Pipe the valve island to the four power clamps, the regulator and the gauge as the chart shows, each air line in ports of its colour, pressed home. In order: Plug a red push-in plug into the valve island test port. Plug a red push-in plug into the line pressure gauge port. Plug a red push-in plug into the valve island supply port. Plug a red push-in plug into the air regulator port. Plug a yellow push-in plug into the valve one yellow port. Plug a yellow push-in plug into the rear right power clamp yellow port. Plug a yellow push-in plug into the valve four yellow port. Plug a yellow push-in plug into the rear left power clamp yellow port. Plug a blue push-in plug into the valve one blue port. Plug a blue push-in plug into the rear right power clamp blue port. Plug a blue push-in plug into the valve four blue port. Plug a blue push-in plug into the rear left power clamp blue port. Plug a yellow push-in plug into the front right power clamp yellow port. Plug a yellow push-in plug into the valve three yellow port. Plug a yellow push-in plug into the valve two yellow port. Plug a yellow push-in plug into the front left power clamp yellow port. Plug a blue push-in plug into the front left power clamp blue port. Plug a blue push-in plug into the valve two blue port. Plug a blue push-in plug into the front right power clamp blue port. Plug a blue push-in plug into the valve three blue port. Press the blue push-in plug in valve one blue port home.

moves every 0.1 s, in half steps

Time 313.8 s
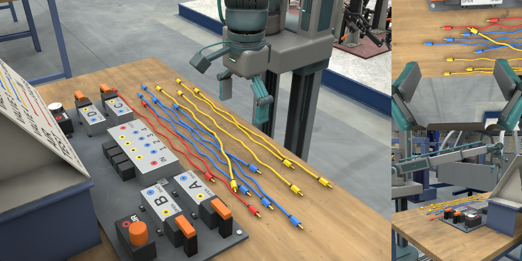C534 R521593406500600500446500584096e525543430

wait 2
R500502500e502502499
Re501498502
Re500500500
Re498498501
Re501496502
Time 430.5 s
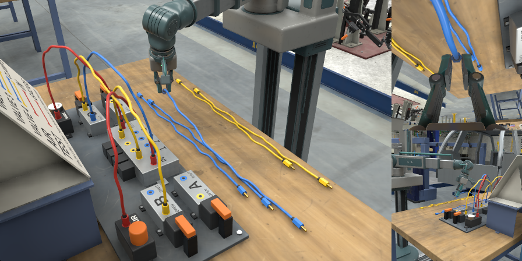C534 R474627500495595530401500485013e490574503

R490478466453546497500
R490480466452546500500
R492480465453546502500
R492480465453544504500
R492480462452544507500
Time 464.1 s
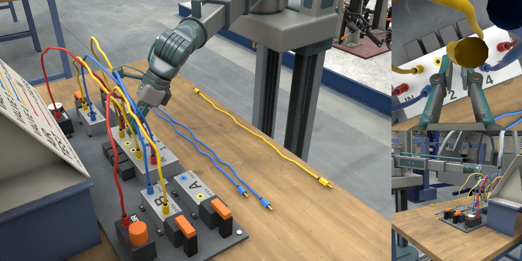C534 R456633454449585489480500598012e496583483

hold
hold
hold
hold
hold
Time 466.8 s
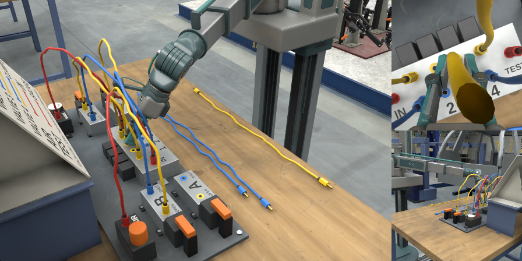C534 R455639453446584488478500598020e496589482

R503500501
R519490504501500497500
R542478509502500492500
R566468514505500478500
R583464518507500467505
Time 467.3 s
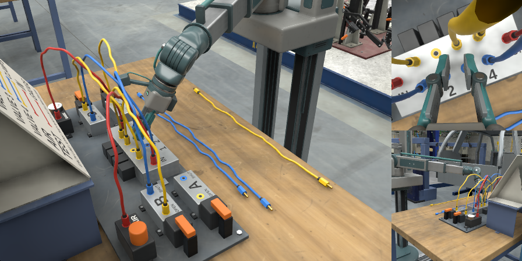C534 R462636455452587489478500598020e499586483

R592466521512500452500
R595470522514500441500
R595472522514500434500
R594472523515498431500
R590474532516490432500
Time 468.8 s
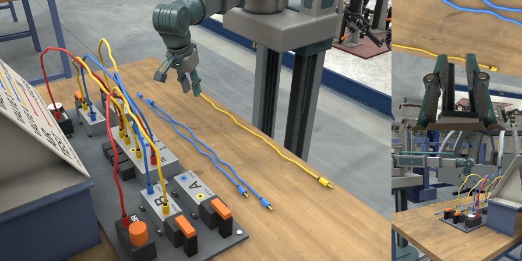C534 R495625493517595526416500554025e496571498

R517500596508432497500
R518506593509432496500
R517512592511432498500
R517518589515432497500
R517522585521432499500
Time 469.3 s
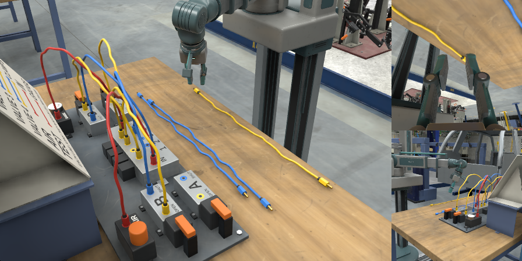C534 R498627511503593538400500509025e506574511

R517528582524434501500
R518534579528436503500
R517540577530438506500
R517540577532440508500
R517542577527446509500
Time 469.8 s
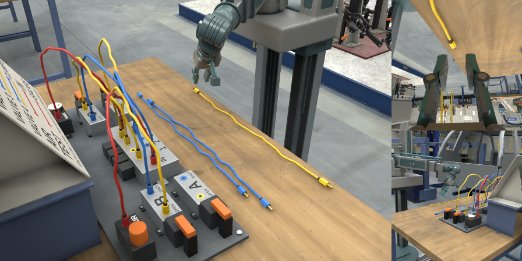C534 R501634528480583552406500465025e520584520

R518540575520454509500
R513530556510468505500
hold
hold
hold
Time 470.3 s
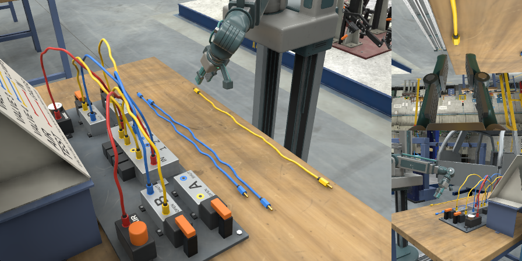C534 R503639536468579553414500449025e529590529

hold
R493516514514502507497
R485534529526502514500
R477552541540502522500
R475560545544502524500
R481560536539502523500
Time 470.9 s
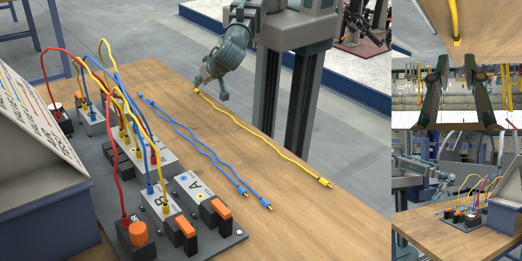C534 R500646542462565566413500450022e530602527

R488554522528502517500
R495538510
R498522504508500505478
hold
hold
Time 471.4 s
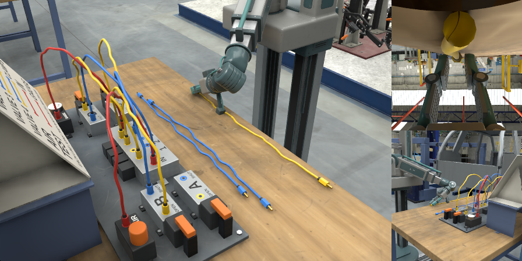C534 R499653545458553574413500451021e530614525

hold
hold
hold
hold
hold
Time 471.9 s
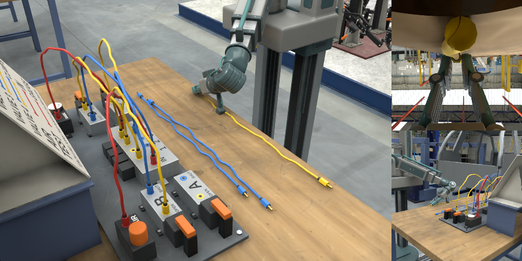C534 R499653545458552574413500450013e530615525

R507474488493500497500
R515446476486500493500
R527424456473504484500
R536418441463510479500
R544426421454522477500
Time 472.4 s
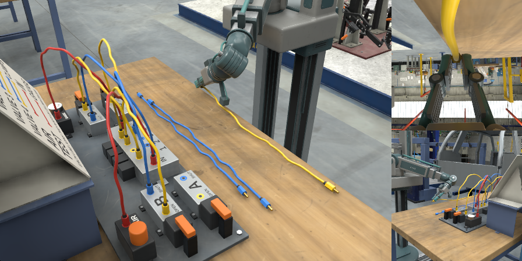C534 R502643539463564567412500452013e530601524

R551438402453532478500
R557450389455542482500
R558460381457548485500
R555466379456552488500
R543470379458554491500
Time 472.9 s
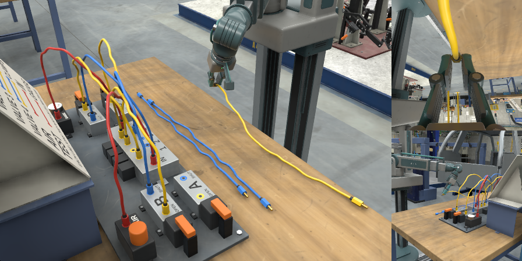C534 R513633517488586549403499478013e528582513

R521470379458556494500
R495470379457556497500
R467470388455554501500
R442472397450548504500
R417474409446544509500
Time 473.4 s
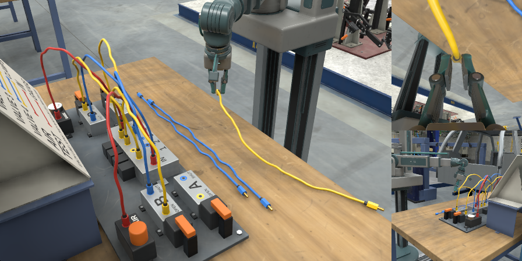C534 R512627494503597523401500515013e519572505

R395476416444542513500
R377478420444540517500
R367482420447538521500
R363490415449538524500
R366502408450536526500
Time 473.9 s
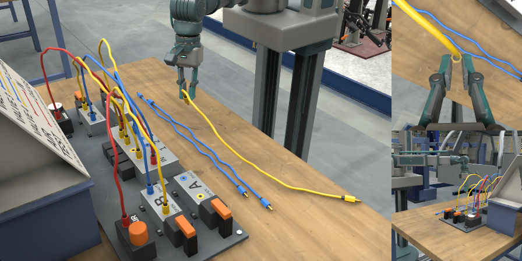C534 R489622477493599486409500541013e504568507

R373516401456534524500
R385528396460532523500
R395538394466528522500
R407546398473526520500
R424550413478520517500
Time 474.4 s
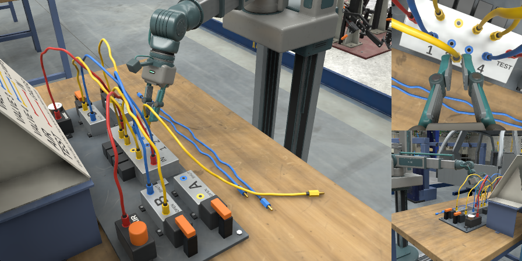C534 R468626459475591465419500558013e493576499

R443552434483514514500
R464538459
R482524480494504506500
hold
hold
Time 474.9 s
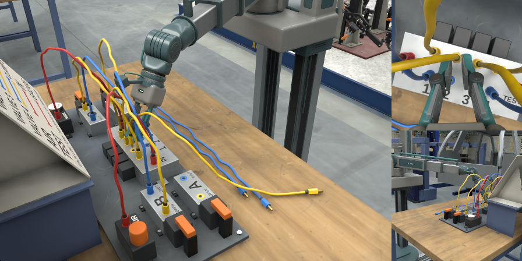C534 R459634448465585459424500565013e491584493

hold
hold
hold
hold
R500506500
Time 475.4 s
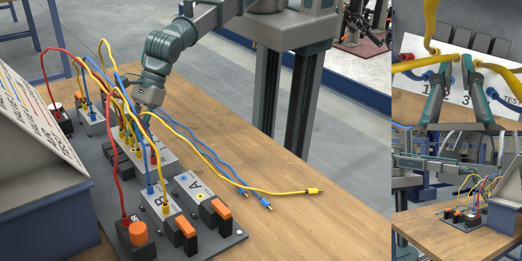C534 R459634448465584459424500565013e491584493

R502512499501500497500
R502516499
R500518500
R500520500
R500522500
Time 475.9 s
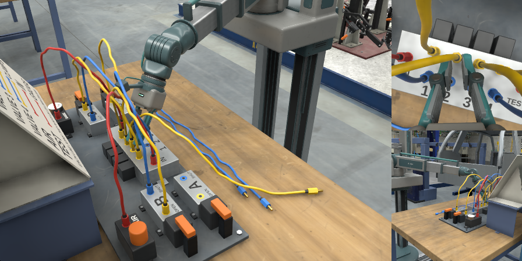C534 R459637448466585460424500565013e490587492

R500526500
R500528500
R500524500
hold
R500508500
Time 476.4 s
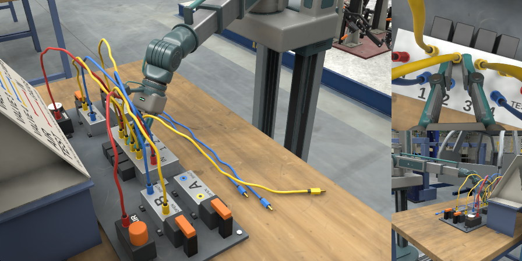C534 R459640448465584459424500565013e491589493

R500500500
R500498500
hold
hold
hold
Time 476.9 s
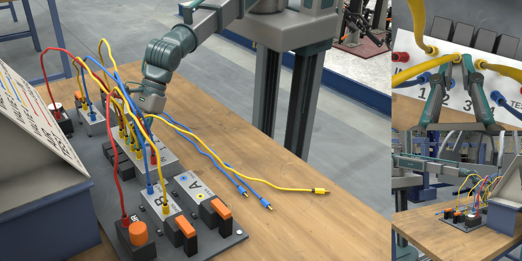C534 R459640448466585460424500565013e490589492

hold
R500496500
hold
hold
hold
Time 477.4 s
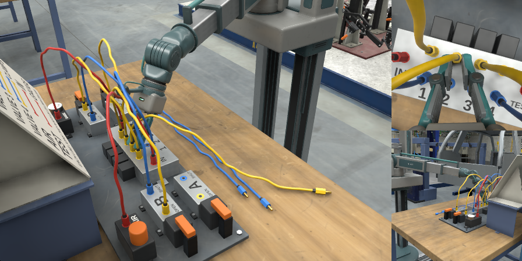C534 R459640448466585460424500565013e490589492

hold
hold
hold
R501496502498500501510
R501496502498500501506
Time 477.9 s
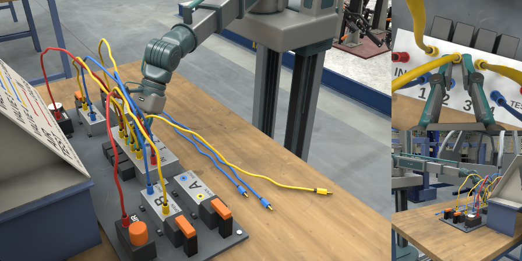C534 R459640448466585460424500565013e490589492

hold
hold
hold
R508496509503500498500
R521484525505500497500
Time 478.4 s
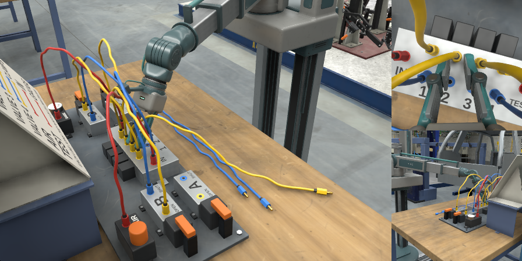C534 R459639448466585460424500565020e491588493

R537472543512498490500
R550464558521500481505
R555464567533500474500
R559468572542500466500
R560472571548500459500
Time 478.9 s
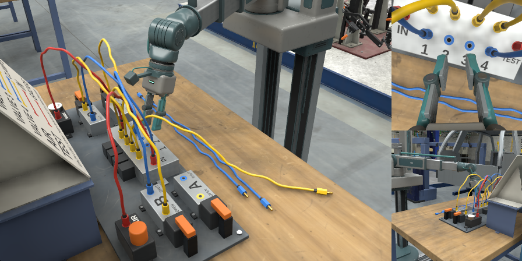C534 R470632461480595477424500565024e493579496

R561474572551500457500
R571472561550504456500
R585472543550512456500
R606474505541524461500
R622480464530538469500
